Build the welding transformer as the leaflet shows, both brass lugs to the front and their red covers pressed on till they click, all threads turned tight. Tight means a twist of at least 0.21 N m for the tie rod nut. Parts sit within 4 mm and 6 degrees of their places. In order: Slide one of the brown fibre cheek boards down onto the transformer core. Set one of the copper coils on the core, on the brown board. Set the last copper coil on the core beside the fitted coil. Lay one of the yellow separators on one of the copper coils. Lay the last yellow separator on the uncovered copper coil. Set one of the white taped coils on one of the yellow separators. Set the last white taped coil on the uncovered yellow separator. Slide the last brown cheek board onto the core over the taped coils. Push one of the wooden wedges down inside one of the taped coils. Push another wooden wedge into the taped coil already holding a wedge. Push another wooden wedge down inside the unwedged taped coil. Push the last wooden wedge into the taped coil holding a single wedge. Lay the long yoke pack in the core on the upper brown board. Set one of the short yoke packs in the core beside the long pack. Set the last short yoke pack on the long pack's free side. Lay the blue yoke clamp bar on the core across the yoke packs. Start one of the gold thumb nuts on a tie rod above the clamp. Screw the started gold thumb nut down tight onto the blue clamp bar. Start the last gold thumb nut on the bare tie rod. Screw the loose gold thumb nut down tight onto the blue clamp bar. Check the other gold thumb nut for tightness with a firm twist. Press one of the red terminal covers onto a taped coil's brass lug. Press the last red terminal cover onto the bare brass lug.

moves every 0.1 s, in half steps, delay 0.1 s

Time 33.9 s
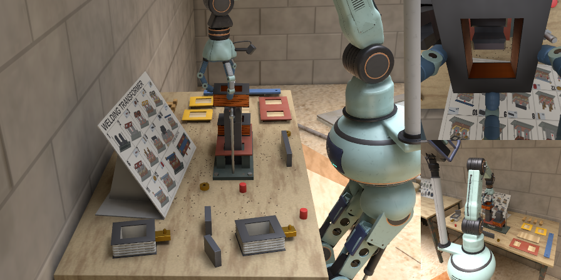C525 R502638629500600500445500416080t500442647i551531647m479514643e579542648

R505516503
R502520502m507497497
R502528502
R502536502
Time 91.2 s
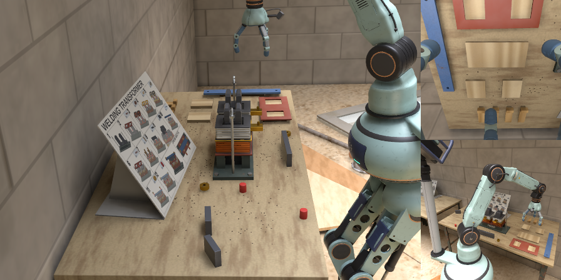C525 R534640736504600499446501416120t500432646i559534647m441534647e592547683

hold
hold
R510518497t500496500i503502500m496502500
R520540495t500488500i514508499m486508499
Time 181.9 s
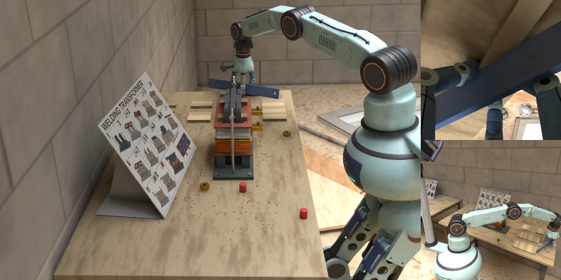C525 R523696777500600501505499600016t500476646i506510641m494510641e568611706

hold
hold
Ri494489494m506489494
Rt500509496i497494497m503494497
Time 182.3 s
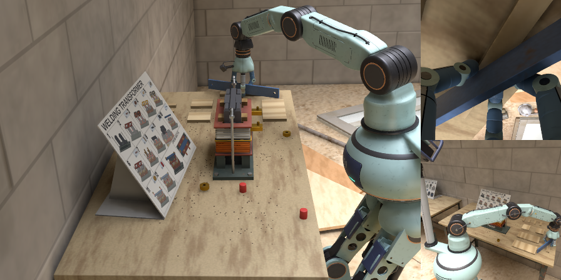C525 R523696777500600500505500600016t500476646i506510641m494510641e568612706

Rt500499500i501500500m499500500
Rt500498500i503501500m497501500
Rt500496500i505502501m495502501
Rt500490500i515506503m485506503
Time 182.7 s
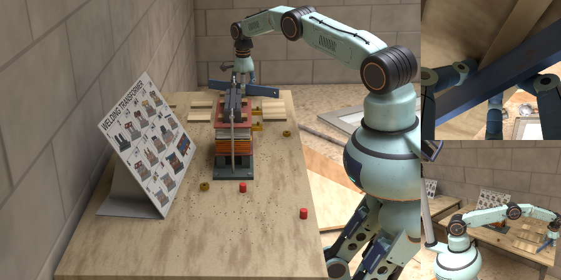C525 R523696777500600500505500600019t500474646i507511641m493511641e568612706

Rt500477500i532514504m468514504
Rt500469500i540517504m459518504
Rt500472499i530513502m470513502
Rt500487500i516507501m484507501
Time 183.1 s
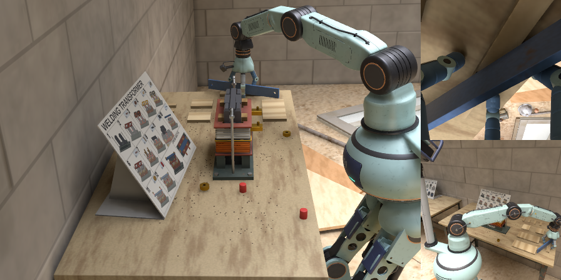C525 R523696777500600500505500600069t500453647i533522646m466522646e568612706

Rt500498500i506502500m494503500
Rm498501500
Rt500502500m499500500
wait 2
R500474498
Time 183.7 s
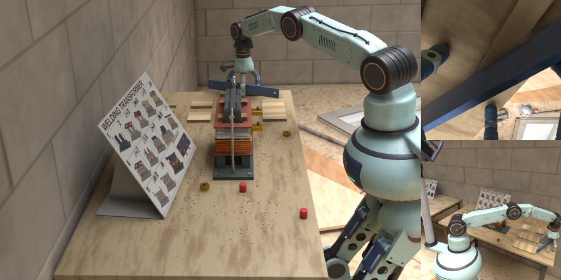C525 R523696777500600500505500600100t500442647i550529647m450529646e568612706

R503450495
R514442496
R530444500
R563452499
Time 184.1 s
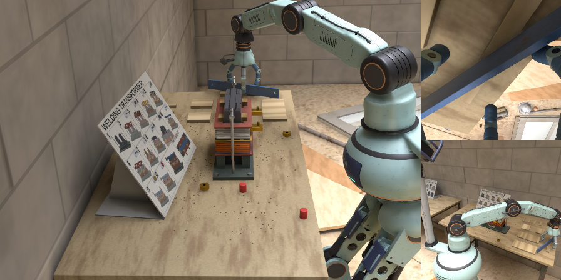C525 R525686777500600500505500600100t500442647i550529647m450529646e570601705

R592464497
R600486494
R592506495500502498500
R560522497
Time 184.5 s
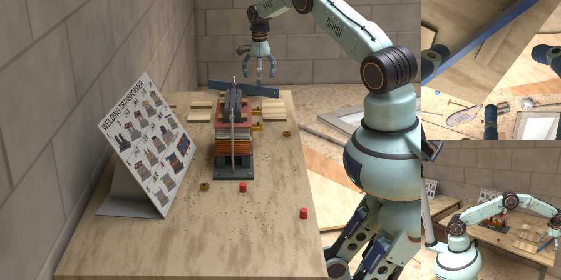C525 R544681776499600500505500600100t500442647i550529647m450529646e579585703

R528528500
R508520501
hold
Rt500501500
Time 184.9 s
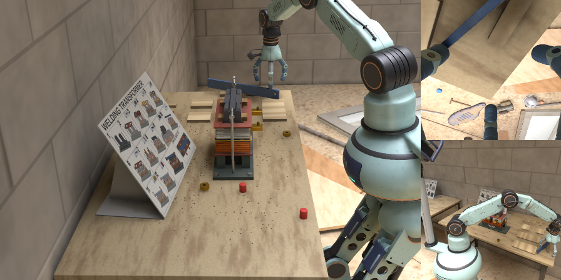C525 R550685776500600500506500600100t500441646i550529647m450529646e580586704

R500500500
hold
R500500500
R500498500
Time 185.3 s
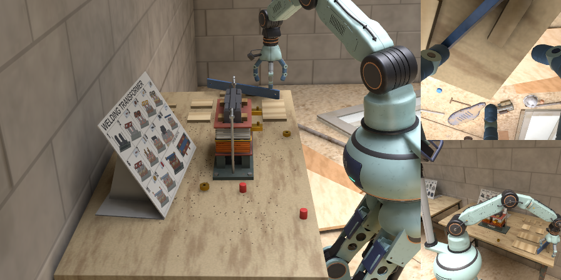C525 R550685776500600500506500600100t500442646i550529647m450529646e580586704

R500496500
R500496500
R500496500
R500496500
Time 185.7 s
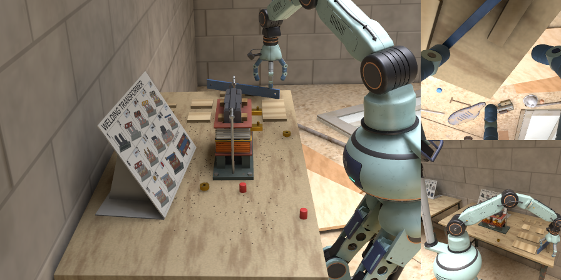C525 R550685776500600500506500600100t500442646i550529647m450529646e580585703

R500496500
R500496500
R500496500
R500494500
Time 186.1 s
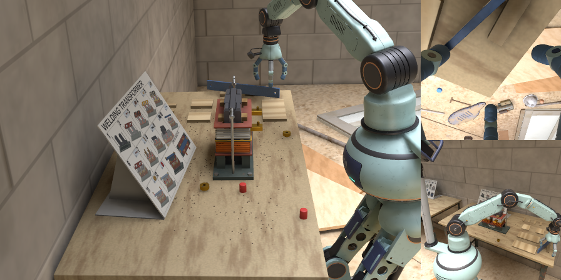C525 R550684776500600500506500600100t500442646i550529647m450529646e580585703

R500490500
R500488500
R500484498
R497482496500502500500
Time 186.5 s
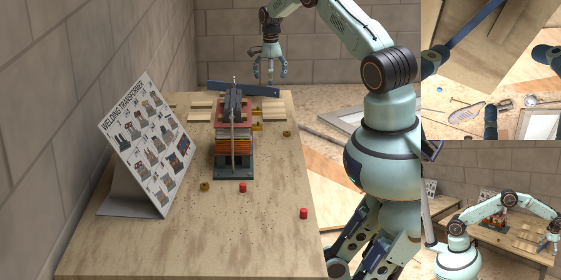C525 R550681776500600500506500600100t500442646i550529647m450529646e581583702

R495484491500512500500
R489492481498524500500
R484498474498532500500
R482500470500536500500
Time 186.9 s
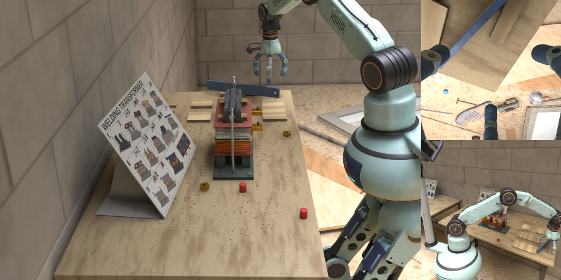C525 R549679773500600500518500598100t500442646i550529647m450529646e580581700

R482500474500534500500
R487500478500528500500
R492500485500518500500
hold
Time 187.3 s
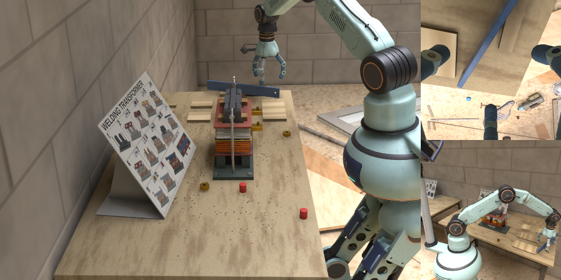C525 R545679767500600500540500592100t500442646i550529647m450529646e578578697

hold
R484502504t500502500i498499500m502499500
R467502509t500512500i489494500m511494500
R455502512
